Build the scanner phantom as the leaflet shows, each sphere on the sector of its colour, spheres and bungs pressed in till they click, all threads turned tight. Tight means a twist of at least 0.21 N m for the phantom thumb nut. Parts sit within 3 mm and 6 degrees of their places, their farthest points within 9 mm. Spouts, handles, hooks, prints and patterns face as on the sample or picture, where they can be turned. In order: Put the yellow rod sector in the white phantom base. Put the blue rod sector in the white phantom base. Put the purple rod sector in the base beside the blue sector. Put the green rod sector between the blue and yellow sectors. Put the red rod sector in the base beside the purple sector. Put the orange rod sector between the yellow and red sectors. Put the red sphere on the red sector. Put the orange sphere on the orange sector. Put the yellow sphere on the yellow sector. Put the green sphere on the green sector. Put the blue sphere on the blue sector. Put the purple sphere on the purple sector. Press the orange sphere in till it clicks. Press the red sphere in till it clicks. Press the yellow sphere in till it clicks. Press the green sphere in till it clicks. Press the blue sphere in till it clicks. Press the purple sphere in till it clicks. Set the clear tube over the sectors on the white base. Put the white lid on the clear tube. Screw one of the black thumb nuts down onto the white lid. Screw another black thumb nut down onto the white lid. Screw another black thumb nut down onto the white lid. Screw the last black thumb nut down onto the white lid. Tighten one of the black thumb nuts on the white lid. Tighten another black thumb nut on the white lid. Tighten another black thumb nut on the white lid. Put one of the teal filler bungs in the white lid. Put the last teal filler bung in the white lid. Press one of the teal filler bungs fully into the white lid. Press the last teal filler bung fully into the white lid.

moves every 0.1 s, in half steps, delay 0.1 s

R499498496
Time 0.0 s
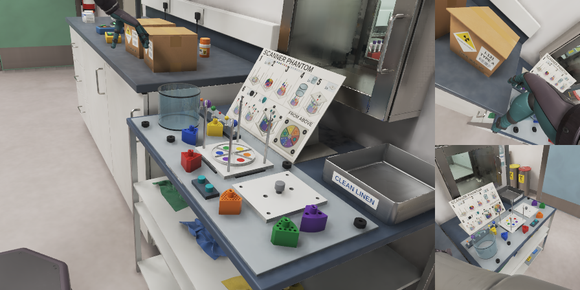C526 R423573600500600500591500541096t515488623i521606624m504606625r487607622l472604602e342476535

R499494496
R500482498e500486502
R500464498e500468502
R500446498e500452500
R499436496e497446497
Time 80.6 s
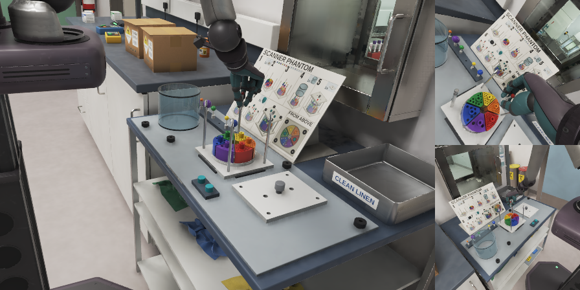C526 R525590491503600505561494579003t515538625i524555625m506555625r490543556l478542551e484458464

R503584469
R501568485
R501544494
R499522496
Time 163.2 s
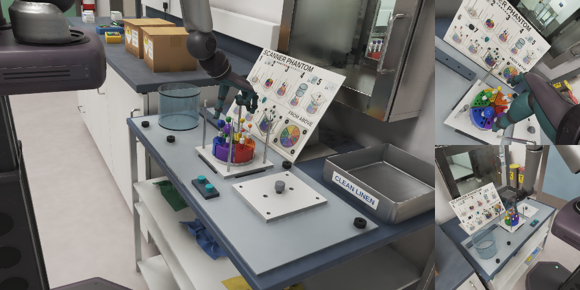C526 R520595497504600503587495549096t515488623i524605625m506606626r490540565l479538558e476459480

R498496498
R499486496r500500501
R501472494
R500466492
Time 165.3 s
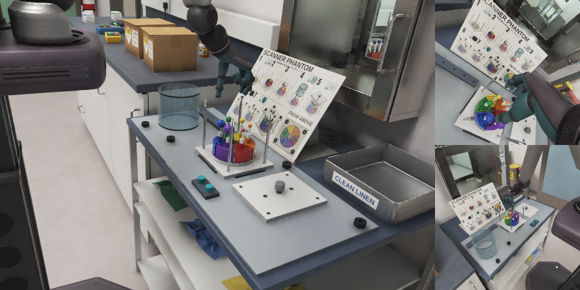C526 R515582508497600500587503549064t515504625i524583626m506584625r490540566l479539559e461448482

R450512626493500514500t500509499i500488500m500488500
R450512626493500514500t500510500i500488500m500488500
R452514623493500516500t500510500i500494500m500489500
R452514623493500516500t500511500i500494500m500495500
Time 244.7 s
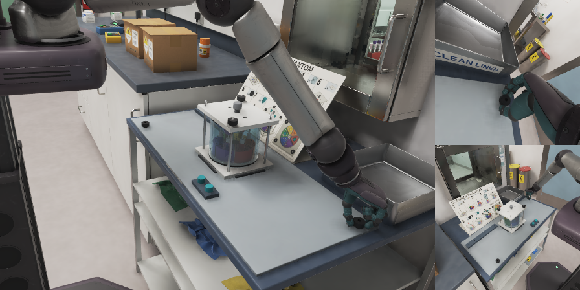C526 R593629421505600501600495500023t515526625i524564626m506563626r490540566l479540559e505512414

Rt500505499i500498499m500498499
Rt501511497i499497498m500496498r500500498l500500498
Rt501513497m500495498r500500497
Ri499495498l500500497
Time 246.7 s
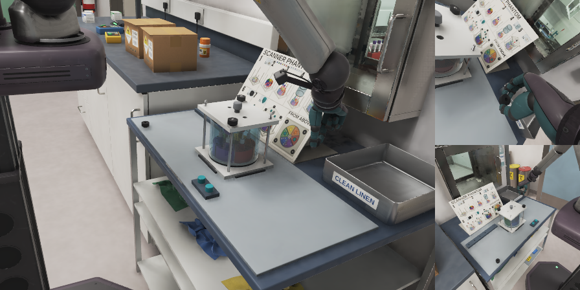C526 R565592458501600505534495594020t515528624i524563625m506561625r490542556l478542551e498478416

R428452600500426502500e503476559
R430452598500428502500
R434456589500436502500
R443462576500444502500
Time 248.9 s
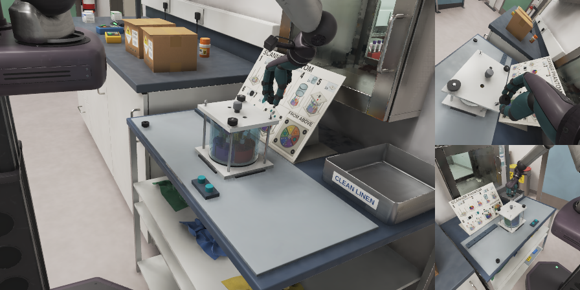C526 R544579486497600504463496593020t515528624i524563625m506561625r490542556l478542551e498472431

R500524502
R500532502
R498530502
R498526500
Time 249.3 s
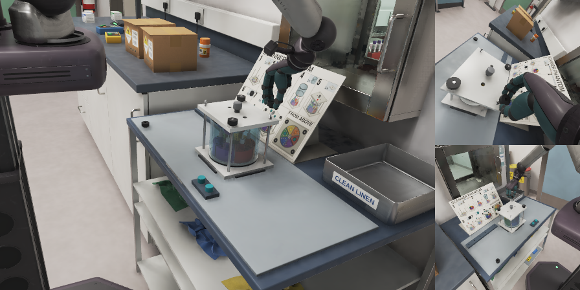C526 R545584486497600504463496593020t515528624i524563625m506561625r490542556l478542551e500476432

R498520498502500498500
R498512498t500514496
hold
hold
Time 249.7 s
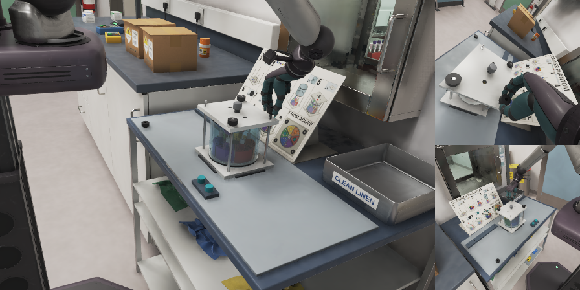C526 R545587486498600504463495593019t515528624i524563625m506561625r490542556l478542551e501478431

hold
R498502498500522500500
R500508498500544500500
R498512498500562500500
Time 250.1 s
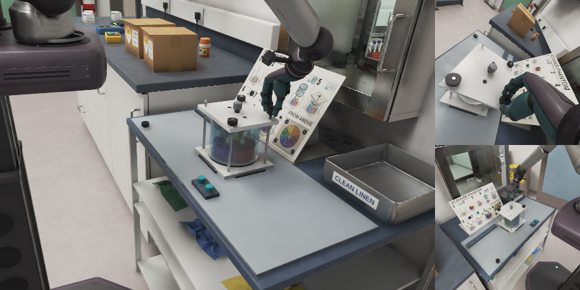C526 R545588486498600504469495595020t514528624i524563625m506561625r490542556l478542551e500476430

R498514498500570500500
R498510498500572500500
R497506497500568500500t502514496e483476479
R497502495500548500500
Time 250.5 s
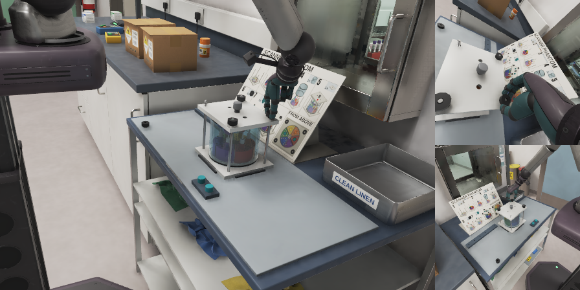C526 R545590486499600505511495599019t514528624i524563625m506561625r490542556l478542551e497472425

R497502497
hold
Rt504513497m500492497
hold
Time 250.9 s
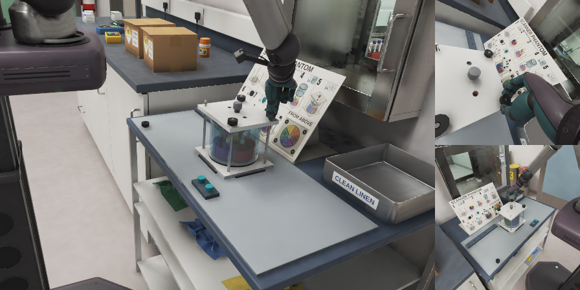C526 R545590486500600505527495596019t514528624i524563625m506562625r490542556l478542551e496471424

Rt503510498i499494498m500494498
Rt500504499i499498499m500498499
R498500498t499499500i500501500m500501500
Rt499497500i500503500m500503500
Rt500495500i500505500m500505500
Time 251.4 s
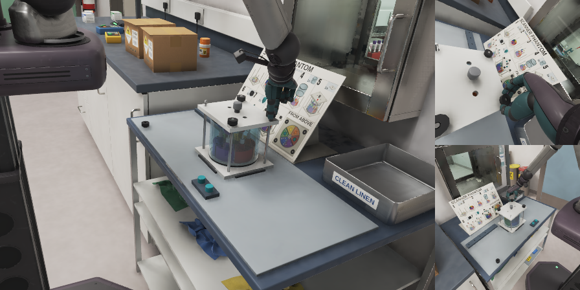C526 R545590486500600505527495596023t514527624i524565626m506564625r490542556l478542551e496471424

Rt501493500i500508500m500510500r500500503l501498502
Rt501496500m500508500r500499504l500499503
Ri500503500m500504500r500498507l501498506
R498498502l500499504
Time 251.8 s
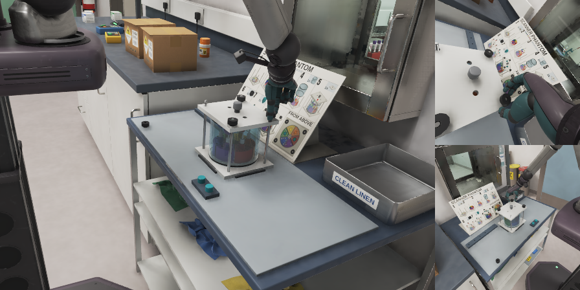C526 R545590486500600505527495596037t514521624i524573626m506573625r490541561l478540555e496471424

R500496510r500501503l500500503
R500494518r500500502l500500502
R493496522502498498500r500500502
R482498522502496498500
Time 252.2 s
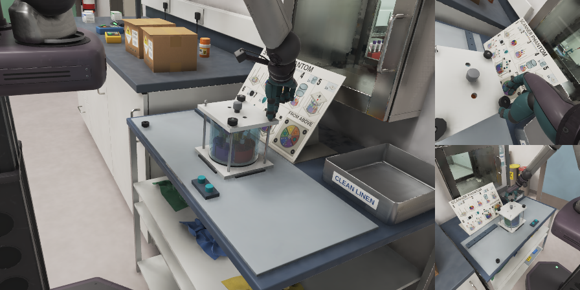C526 R545590489500600505526495596039t514519624i524573626m506573625r490541565l478539559e496471425

R481498525502494500500t501503500l501500501
R484498530500494500500t503505500r500499501
R497498533500494500500t503507500
R509498533500494500500t502510499
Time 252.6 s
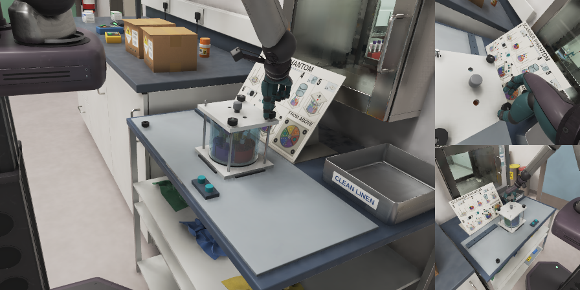C526 R542590493500600505523495597044t516514625i524573626m506573625r490540566l479539560e497471427

R520498524500494500500t500511499
R527498512500494500500t496512499
R530498497500494498500t494508499
R529498485502492498500t492504499
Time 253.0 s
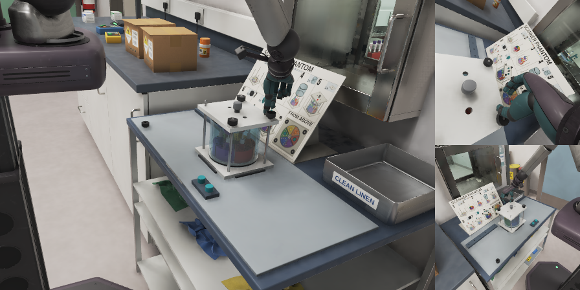C526 R546589496500600505520495598030t520528624i524573626m506573625r490540566l479539560e498472432

R521500475t492498500
R511500469500494500500t493494501
R498502466500494500500t495491501
R486502466500492500500t498489502
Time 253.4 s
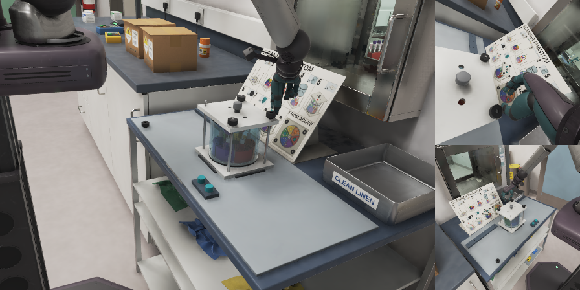C526 R549589493500600505516495599027t511531623i524573626m506573625r490540566l479539560e499473430

R475502473t501487502
R470500484500494500500t504488502
R467500497500494500500t506492501
R465498510500494500500t507496500
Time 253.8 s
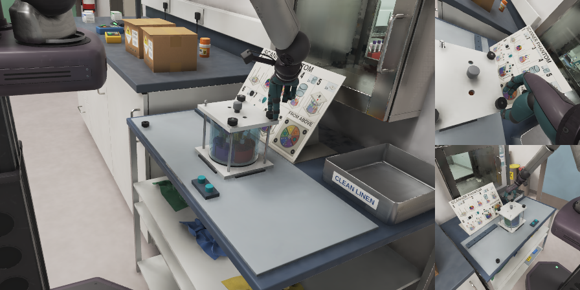C526 R545590489500600505512495599042t511517625i524573626m506573625r490540566l479539560e498472427

R473498518500494500500t506500500
R481500525500494500500t505503500
R496500528500494500500t503505500
R505500530500494500500t501507500
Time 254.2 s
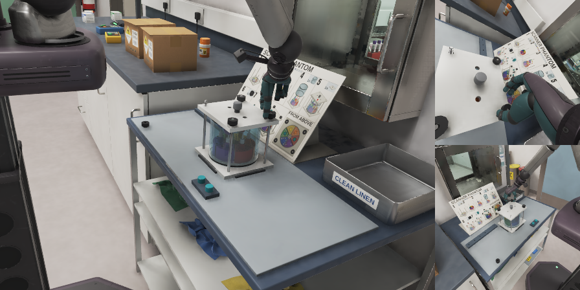C526 R541590493500600505508495600044t518514625i524573626m506573625r490540566l479539560e498472428

R515498523500494500500t499508499
R523498513500494500500t496507499
R529498502500492500500t493507499
R533498491t491504500
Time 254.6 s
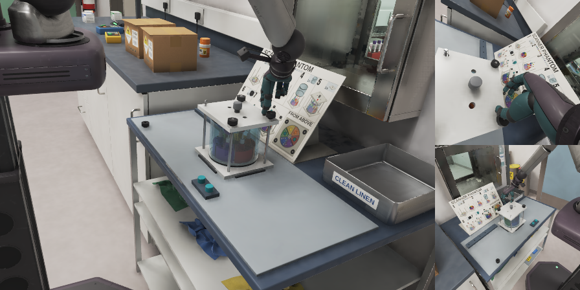C526 R544589497499600505504495600033t523525624i524573626m506573625r490540566l479539560e499474432

R528500477500494498500t489500500
R519502467500494500500t490495501
R506502462500492500500t493491501
R492502465500492500500t496489502
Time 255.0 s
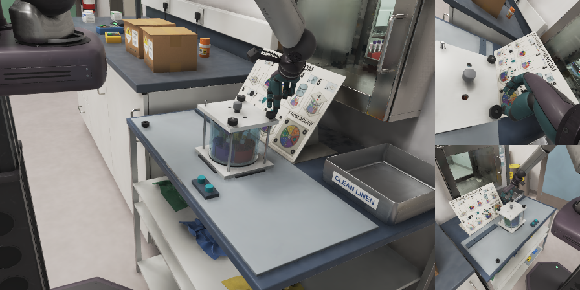C526 R548589493499600505501495600028t510530623i524573626m506573625r490540566l479539560e500476431

R479500470t500488502e495492487
R471500480502494500500t503490501
R467500491500494500500t506493501
R466500504500494500500t508496500
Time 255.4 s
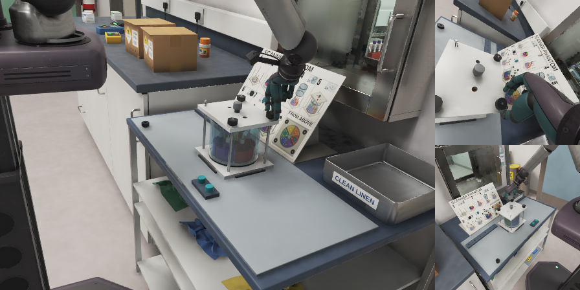C526 R544590489499600505496495600042t510516624i524573626m506573625r490540566l479539560e499474429

R472498514500494500500t507501500
R479498523500494500500t505504500
R492498526500494500500t503506500
R500498529500494500500t501507500
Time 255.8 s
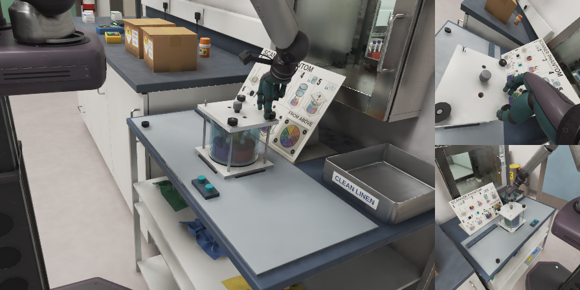C526 R541590492499600505493495600045t518513625i524573626m506573625r490540566l479539560e499473430

R512498526500494500500t499509499
R521498520500494500500t496510499
R528498508500494500500t493509499
R534500496500494498500t490506499
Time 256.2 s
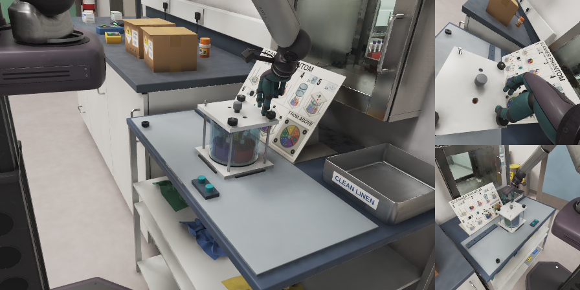C526 R542589497498600505489495599033t522525624i524573626m506573625r490540566l479539560e500475434

R531500481500494498500t490500500
R523500472500492498500t492496501
R509500465t494492501
R496502464502494500500t497490501
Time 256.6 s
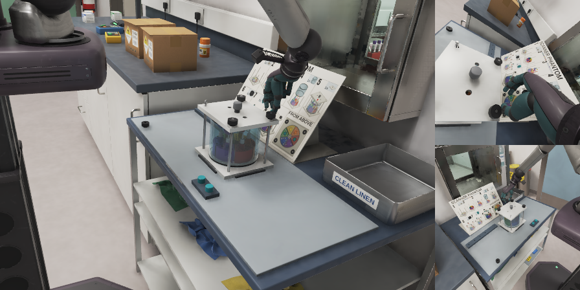C526 R547589494498600505485495599028t511530623i524573626m506573625r490540566l479539560e501477433

R484502467500494500500t500489502
R477500472500494500500t503489502
R480500484t506492501
Rt508496501
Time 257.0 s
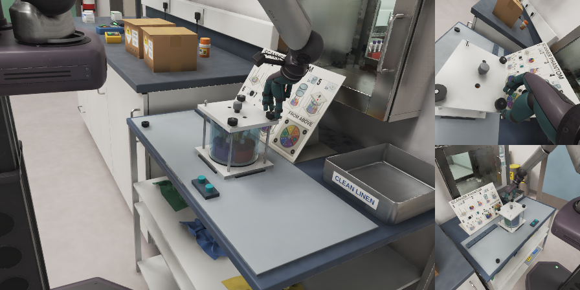C526 R545590489499600505482495598041t509517624i524573626m506573625r490540566l479539560e500476430

Rt507500500
Rt503503500
Rt501505500
R496498499t500505500
R486498501t500505499
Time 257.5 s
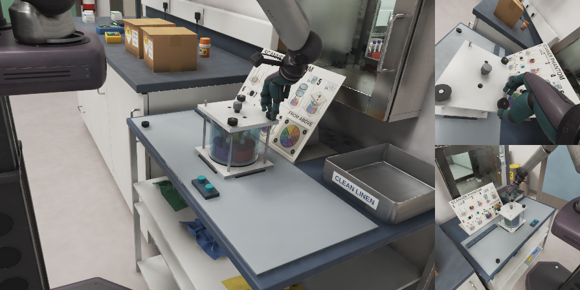C526 R544590489498600505482495598041t515518625i524573626m506573625r490540566l479539560e500476430

R477498505t500506499
R472498514
R475498524t502507499
R485498532t502509499
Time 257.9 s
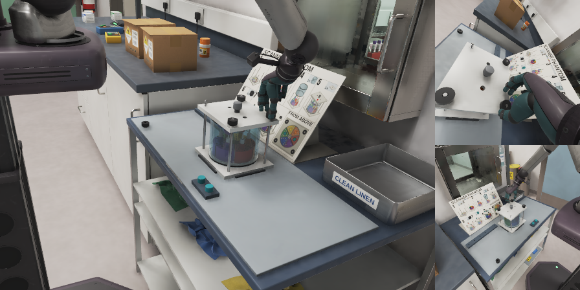C526 R541590489498600505482495598041t514517625i524573626m506573625r490540566l479539560e499475430

R496500536t501510499
R511500530t499511499
R524500523t496509499
R531498510t495505499
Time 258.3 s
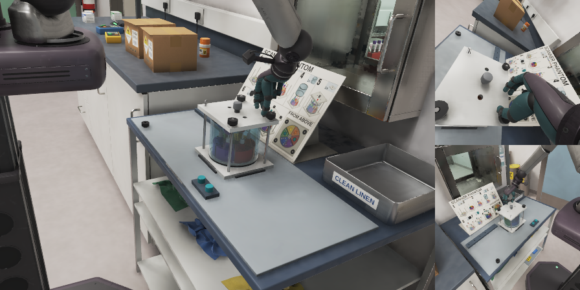C526 R540590495498600505482495598033t520525624i524573626m506573625r490540566l479539560e500476433

R532498497t494500500
R527500484t495497500
R519500475t496494501e504510501
R510500469t497491501
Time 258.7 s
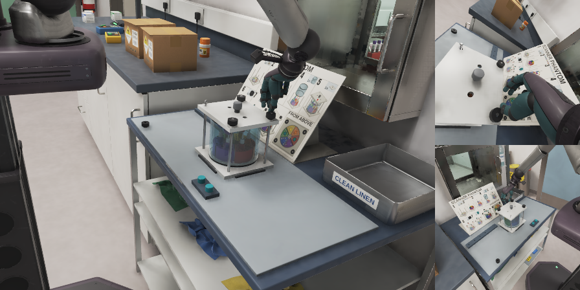C526 R546589495498600505482495598027t514531623i524573626m506573625r490540566l479539560e501478434

R500500465t499489502
R487500468t501487502
R475502473t504488502
R468500485t506491501
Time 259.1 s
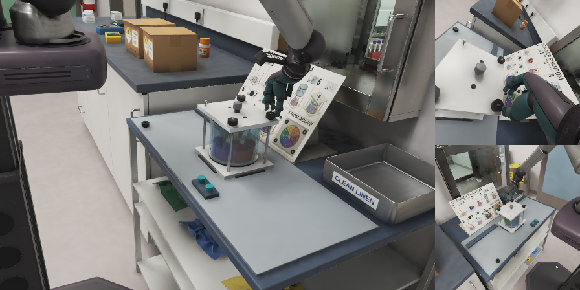C526 R546589490499600505482495598036t508522624i524573626m506573625r490540566l479539560e500476431

R465500498t508495501
R470498511t507500501
R478500521t504502500
R488500529t502504500
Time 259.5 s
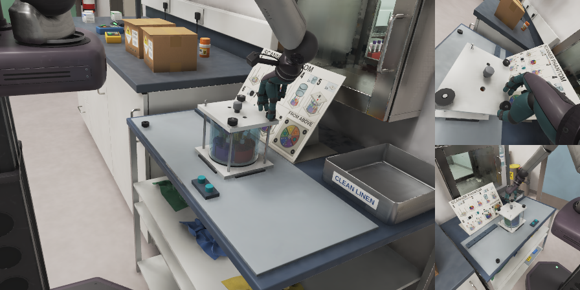C526 R541590490498600505482495598043t517515625i524573626m506573625r490540566l479539560e499474431

R499498531t499505499
R510498528t498508499
R519498522t495509499
R529498512t492510499
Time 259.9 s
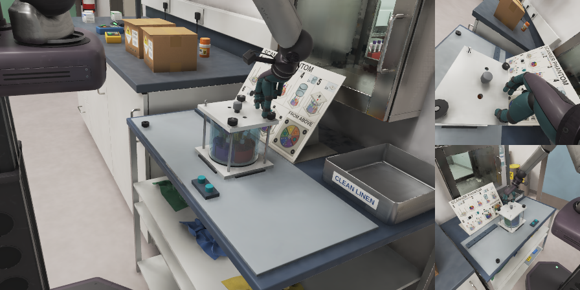C526 R540590495498600505482495598043t523515625i524573626m506573625r490540566l479539560e500476434

R535498500t489509499
R536498488t487506499
R532500477t485500500
R513502466500498500500t488494501
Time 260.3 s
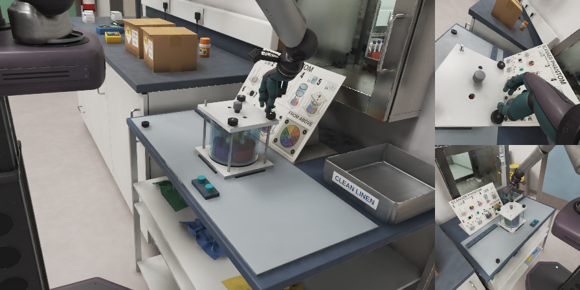C526 R545589496498600505482495598027t516531623i524573626m506573625r490540566l479539560e501478435

R498500464t493492501
R485500469t497490501
R480500474t502491501
R482504475t506493501
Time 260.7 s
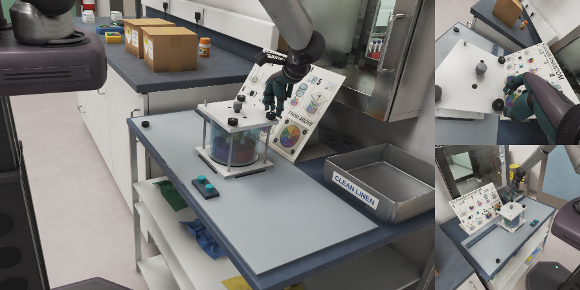C526 R546590490498600505482495598035t506523623i524573626m506573625r490540566l479539560e500477431

R492508473t507497501
R498508480t507500501
Rt504502500
Rt502503500
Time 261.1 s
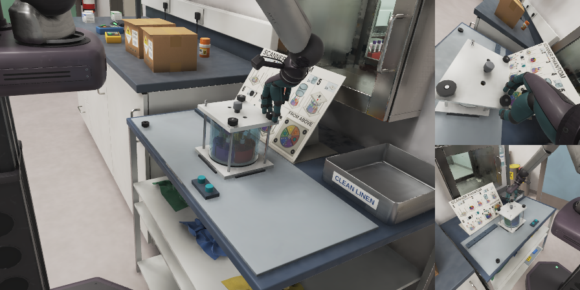C526 R544591486498600505482495598040t514518625i524573626m506573625r490540566l479539560e500477429

Rt501506500i500494500m500495500
hold
Rt500505500i500494500m500495500
Rt500505500i500494500m500495500
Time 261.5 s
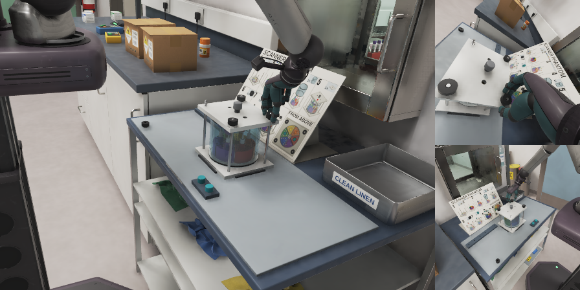C526 R544591486498600505482495598029t515524624i524568626m506568625r490540566l479539560e500477429

Rt500504500i500494500m500495500
Rt500505500i500496500m500498500
Rt500505499i499496499m500498499
Rt501517495i498492497m500493497r500500498l500500498
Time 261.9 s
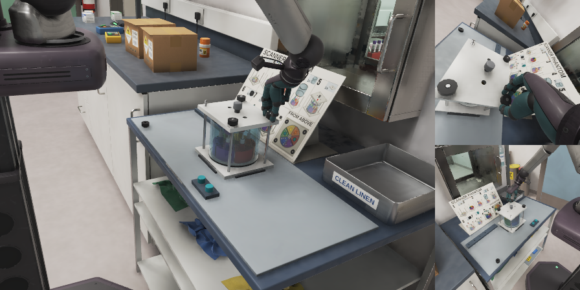C526 R544591486498600505482495598022t515528625i524563626m506565625r490540566l479539560e500477429

Rt503527490i497486495m499487495r500500497
Rt504528489i497485494m499486494r500500497l500500497
Rt504529489i497483494m499485494r500500497
Rt504528489r500500497l501501498
Rr500500497l501501498
